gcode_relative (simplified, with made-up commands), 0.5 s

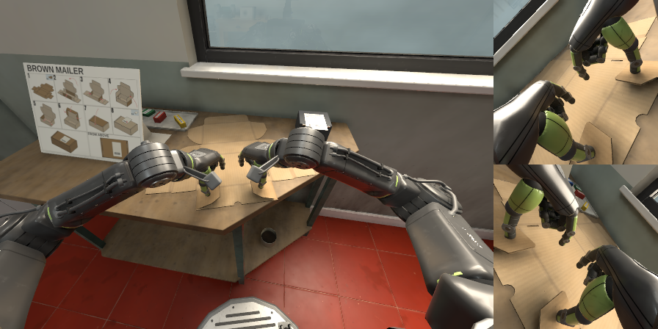R 460 -53 40, 15 8 -99, 82 54 17, 53, tips 16 0 124, 15 94 125, 7 44 74, -10 40 66, -22 39 59. L 451 53 38, 16 -10 -98, -87 46 -18, 53, tips 15 0 124, 15 -94 125, 6 -43 74, -10 -40 66, -22 -40 60. Base. Head -5 44. Camera 104 -7 422, 72 -7 -69, -9 -100 0

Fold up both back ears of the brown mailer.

T1 G91 G1 X18.3 Y-43.3 Z59.0 A-1.1 B2.0 C16.4 S52.8
T1 M100 (thumb) -1.4 1.7 -1.1
T1 M100 (index) 0.0 -3.5 -2.5
T2 G91 G1 X11.8 Y42.6 Z59.1 A1.2 B1.8 C-15.2 S52.1
T2 M100 (thumb) -0.6 -1.2 -1.2
T2 M100 (index) 0.0 3.5 -2.5
